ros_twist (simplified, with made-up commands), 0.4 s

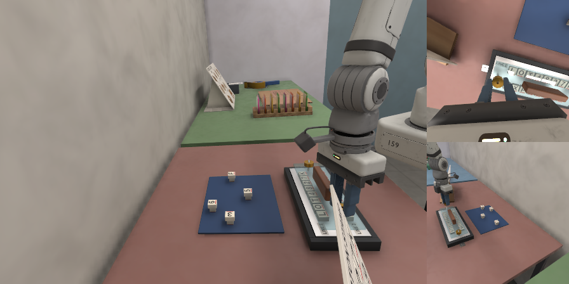R 461 84 86, 1 0 -100, -7 -100 0, 24. Base. Camera 801 394 397, -27 -89 -37, -94 32 -9

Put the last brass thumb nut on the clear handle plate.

twist: {linear: {x: -0.002, y: 0.000, z: -0.039}, angular: {x: 0.00, y: 0.00, z: 0.00}}
gripper: {position: 0.000}
cmd_vel: {linear: {x: 0.000, y: 0.000}, angular: {z: 0.000}}
